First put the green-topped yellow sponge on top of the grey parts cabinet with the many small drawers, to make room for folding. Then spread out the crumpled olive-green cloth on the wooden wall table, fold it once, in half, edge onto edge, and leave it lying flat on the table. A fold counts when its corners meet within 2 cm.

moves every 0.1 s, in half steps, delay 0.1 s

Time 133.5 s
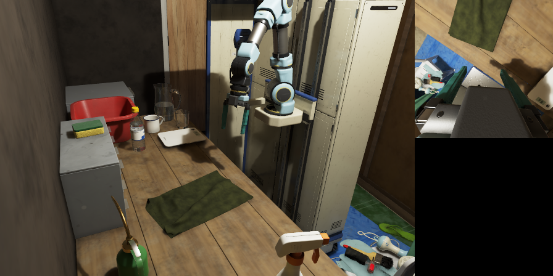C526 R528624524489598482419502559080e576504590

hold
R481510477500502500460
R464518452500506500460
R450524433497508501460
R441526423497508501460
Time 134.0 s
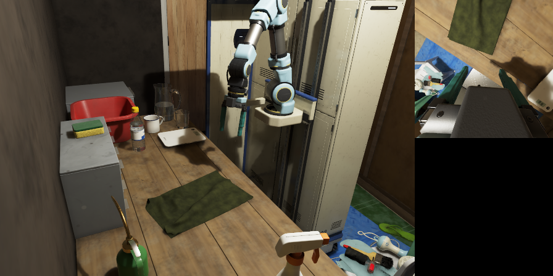C526 R524626519489598482421502561069e568506588

R439528418497508501460
R437528417497508501460
R438528415497508501460
R439526418497508501467
R440526416497508503500
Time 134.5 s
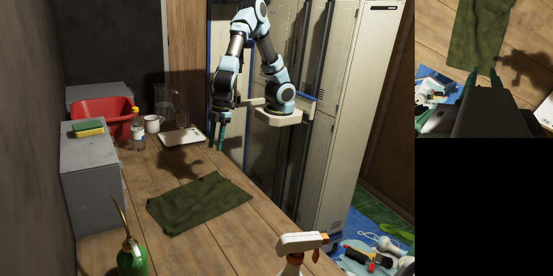C526 R508633497488598482425503567024e545517574

R439528418497508503500
R439528418497508501500
R439526418497508501500
R440526416497508501500
R440528416495508502500
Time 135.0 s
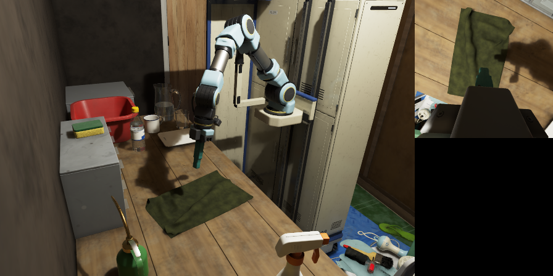C526 R491640474486597481431504572000e532532557

R443534420495508502500
R446540423495508502500
R452546428495508502500e476582449
R461550434492508503500
R465554440490506502500
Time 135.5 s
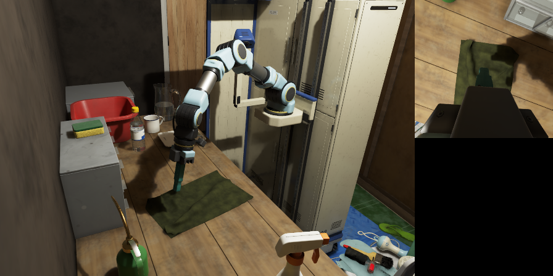C526 R475650453484596479437506577000e524554540

R469558444488506502500
R475550455490506502500
R482536464492504503500
R491518481
R498506495
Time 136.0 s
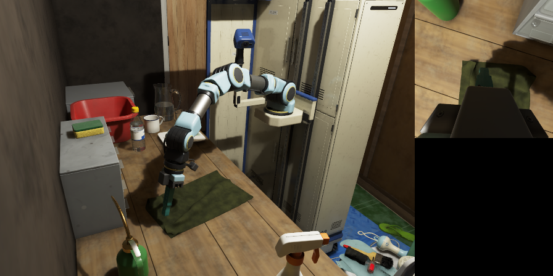C526 R467663439481594473441511580000e522573530

hold
hold
hold
R498514499
R499524497
R500526494
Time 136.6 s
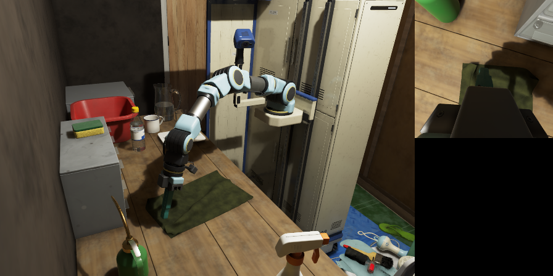C526 R467665439480594472441511580000e522574530

R504520491
R506516490
R507506488
R510502487
R510502487
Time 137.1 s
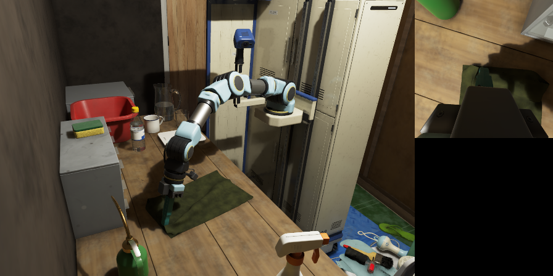C526 R468669436480594472441511580000e522579527

R509500489
R509502489
R510502487
R510502487
R510500487
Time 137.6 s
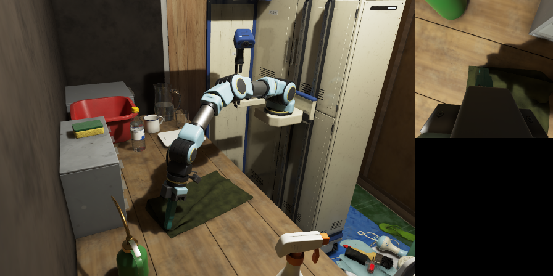C526 R470670432480594472441511580000e524581525

R507500488
R506500492
hold
hold
hold
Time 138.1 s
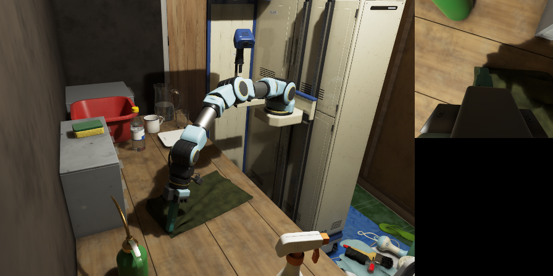C526 R472669430480594472441511580000e526582523

hold
R497486501
R497470503500500500540
R496462514500500500540
R495462522500500500540
R493466527500500500540
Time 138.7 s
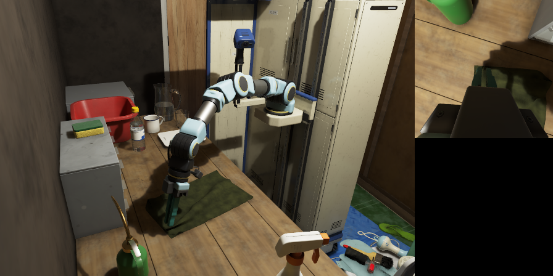C526 R471663432480594472441511580014e526578524

R495472528500500500540
R497484518500500500533
R500496506
R502502501
hold
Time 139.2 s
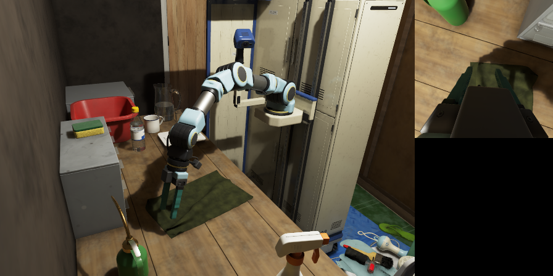C526 R471658436480594472441511580059e525570529

R503498503501500498520
R517482516503498499500
R532464533505498498500e506444526
R547448548510498498500e512424538
R557444561510496496500
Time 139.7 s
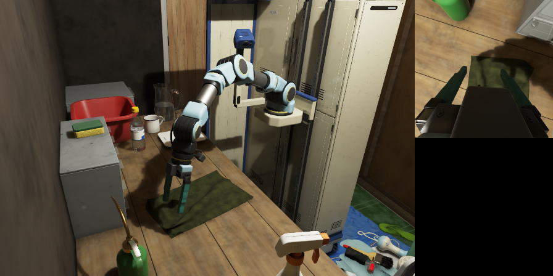C526 R475652441482595475440510579080e525564532

R560446569508496497500
R558456579507494499500
R554466583507494499500
R554472588505494498500
R554478590503494499500
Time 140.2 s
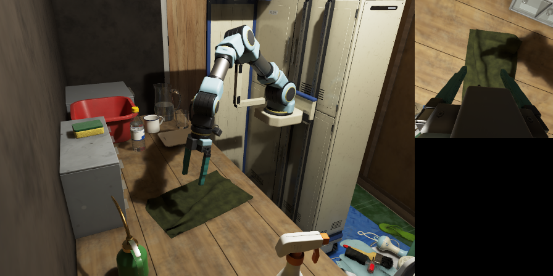C526 R491639461484597480436505577080e532539546

R554478590503494499500
R554478590503494497500e534440569
R554478590503494497500e536444569
R552478589504494500500e544448566
R552478589504492500500
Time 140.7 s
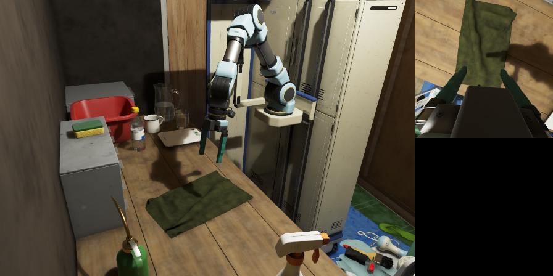C526 R506633485486597481432504573080e542521564

R552478589503492499500
R554478590503494499500
R552478587503494499500
R548480581503494497500
R538486564503496497500
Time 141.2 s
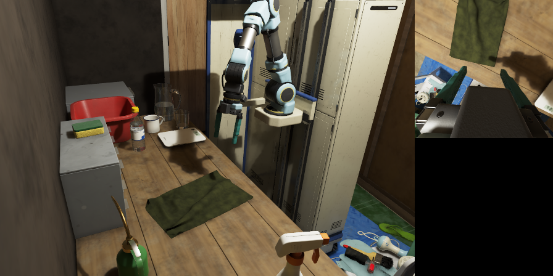C526 R520626509487597482427503569080e560509581

R528490547503496499500
R514496523
hold
hold
hold
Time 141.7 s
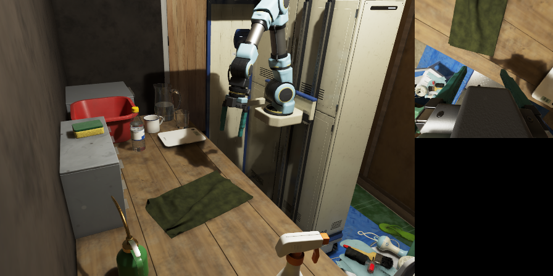C526 R525624517487598483426502567080e571505587

R484508476500502500460
R469516450498504499460
R457524432497506501460
R451528421497506501460
R449530416497506501500
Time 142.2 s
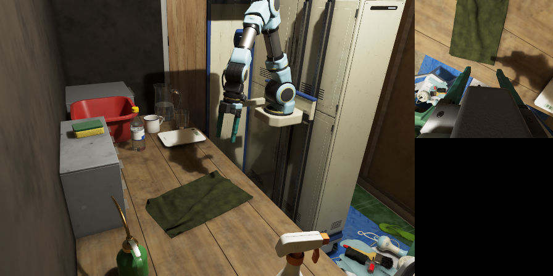C526 R518628506487598482428503569057e561508582

R449528416496506500500
R447528415496506500500e437546443
R448528417497506501500e443550444
R449528416497506503500
R448528413495506502500
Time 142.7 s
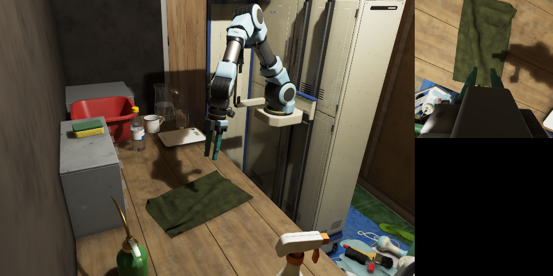C526 R504635483486597481432505573031e542521565

R449528416496506500500
R447528415496506500500
R448528413495506502500
R450530418497506503500
R452534419496504500500
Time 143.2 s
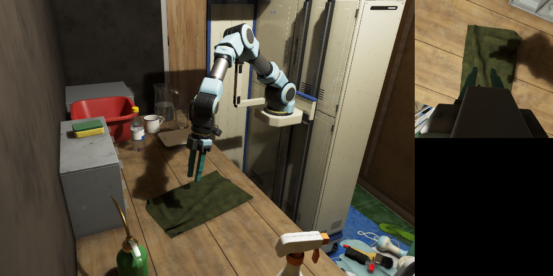C526 R489643459485597479436507577031e532538548

R452538423495504502500
R457544432495506502500
R462548434492504503500e484580456
R462550441492502503500e484584461
R466552447492502503500
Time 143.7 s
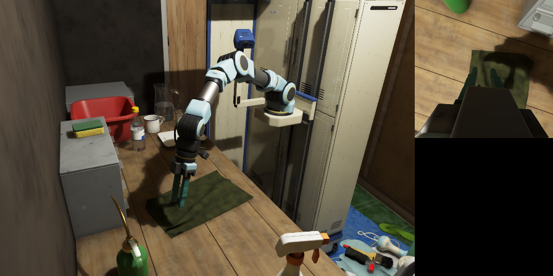C526 R477654440483595476440509579031e526561533

R474546454494502504500
R480532466495502502500
R488518482
hold
R500500500499500502500
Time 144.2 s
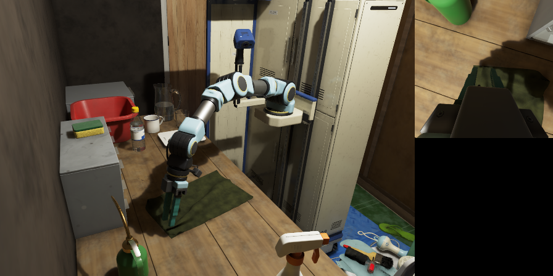C526 R471663431481594472441511580031e525579525

hold
R502502501
R501512498
R501524498
R501528498
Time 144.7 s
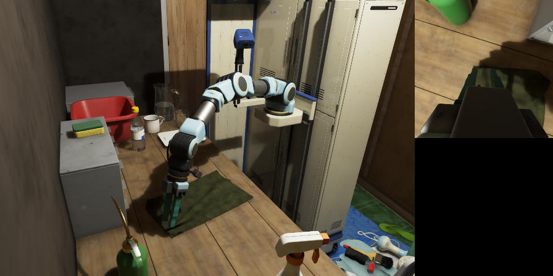C526 R471665431480594472441511580031e525579525

R500526500
R500516500
hold
hold
R501502503500500500489
hold
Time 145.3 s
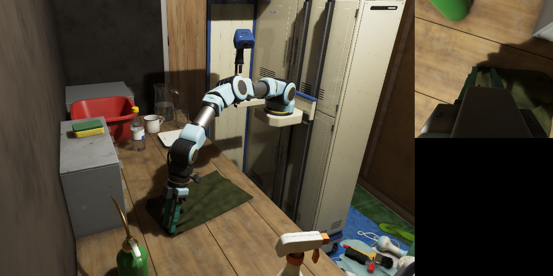C526 R471669431480594472441511580031e525582524

hold
R500500500
R500500500500500500481
hold
hold
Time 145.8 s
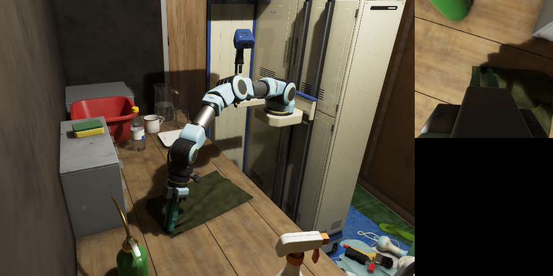C526 R471669431480594472441511580011e525581524

hold
hold
hold
R500500500498500499500
R500496500493500495500
R499490502487500490500
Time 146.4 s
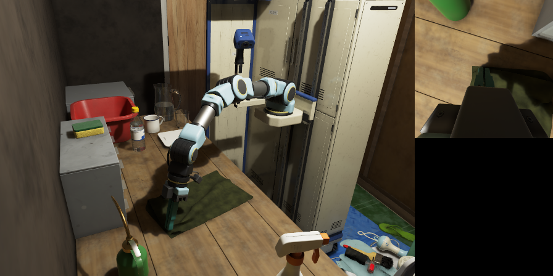C526 R471669431481594471441512580002e525581524

R501484503480500485500
R501482503476500484500
R502486501481498488500
R502490501487500490500
R500494500492500494500
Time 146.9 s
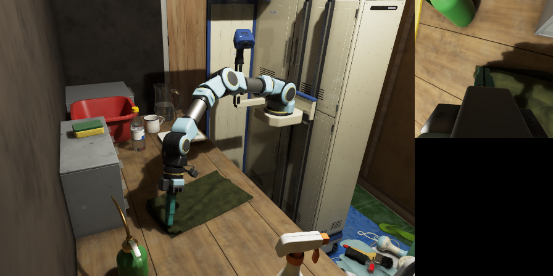C526 R472664431492589456443532576002e517577533

hold
hold
hold
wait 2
R500502500506508502500
R500500500512518503500
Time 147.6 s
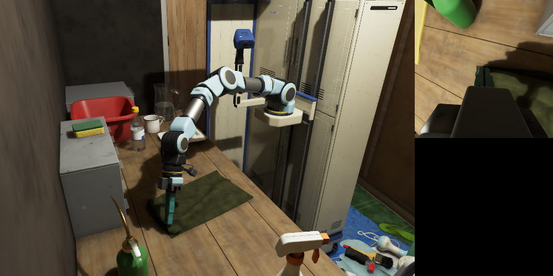C526 R471664431493588454444535575002e516577535

R501498498516526504500
R501500498517532507500
R501500498518534508500
R501498498521532507500
R503498499519532506500
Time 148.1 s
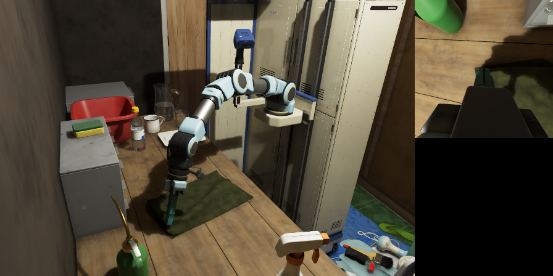C526 R471664431480593470463521590002e526576525

R503498499517530507500
R500498500515524506500
R502500501511516505500
R502502501506508502500
hold
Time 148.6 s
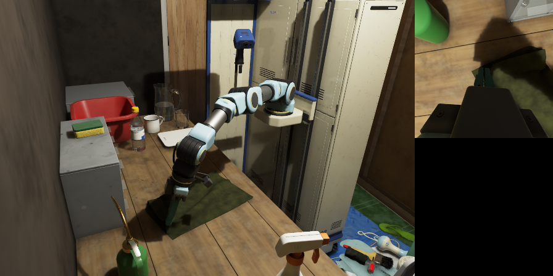C526 R472663431471595490485506599002e535590514

hold
hold
R502500501500502500500
hold
R499500502500496500500
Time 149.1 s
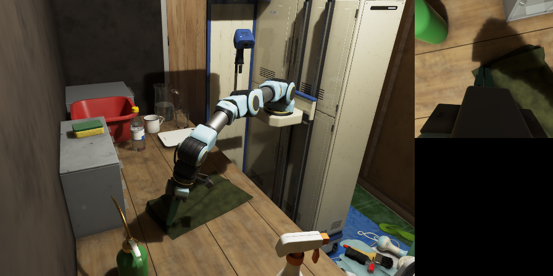C526 R472663431470595491486505599002e536591513

R496498509502486501500
R495496513502482501500
R495498513502484501500
R493502512502488501500
R491506516
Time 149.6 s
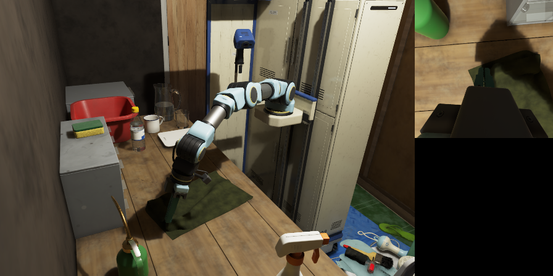C526 R471662433471595489474504597002e534584516

R490512520
R490514520
R492510514
R497504507
hold
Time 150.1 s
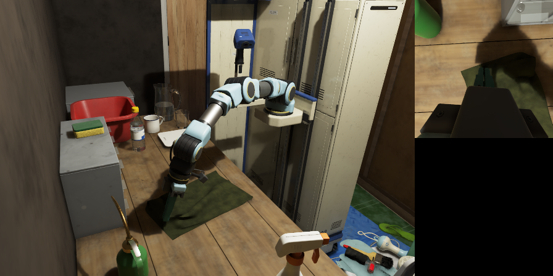C526 R468665437471595489473503596002e532580519

hold
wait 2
R499508502500498500500
R497514503498494499500
R496516505498494499500
R496516505498496499500
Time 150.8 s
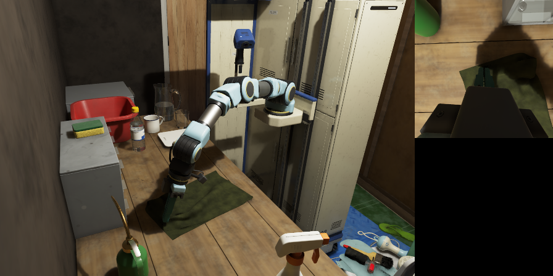C526 R468666438472595487471504596002e531580520

R497516503498496499500
R497516503498494499500e486504507
Re489504506
R499506502
hold
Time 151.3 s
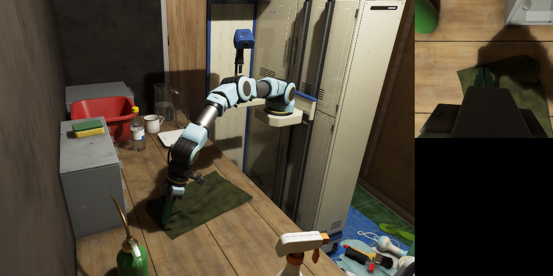C526 R467669438473595485467506594002e528580521

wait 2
R500504500
R503502499
R505500493
R506498490500496500500
R509500489502492501500
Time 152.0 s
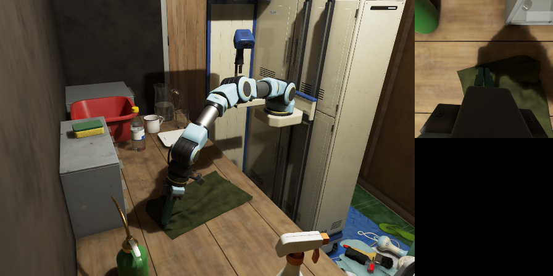C526 R467669438473595485467506594002e529581521

R507500488502490501500
R508502486500490500500
R507500488500490500500
R509502489502490501500
R510502487502490501500
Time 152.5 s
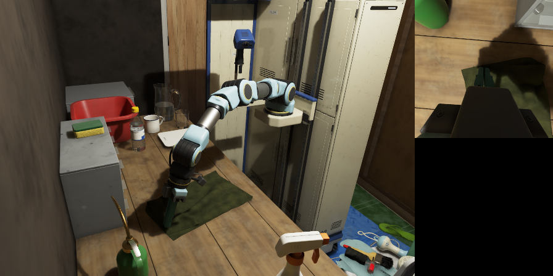C526 R469668434474595483459505591002e530583520

R511502485500490500500
R508500486500490500500
R506502490502490501500
R505502493
R503502499500498500500
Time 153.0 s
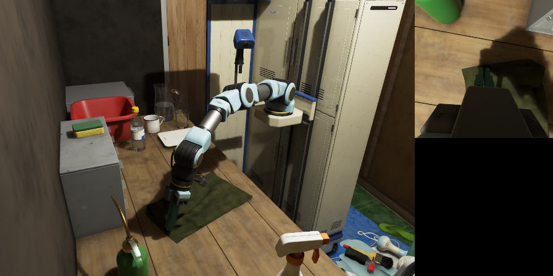C526 R472669431475595482451503587002e531587518

hold
hold
hold
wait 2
R502494501492496494500
R502484501486494488500
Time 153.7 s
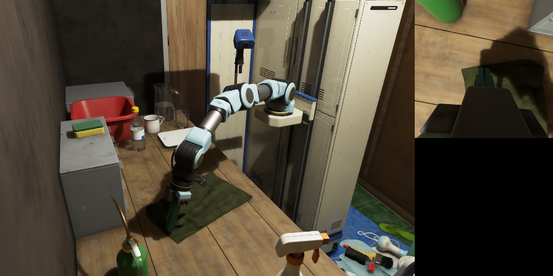C526 R472669430475595482450503587002e531587518

R502474501479492483500
R506474500476490479500
R506470502474488478500
R507476499475488477500
R507486494476488475500
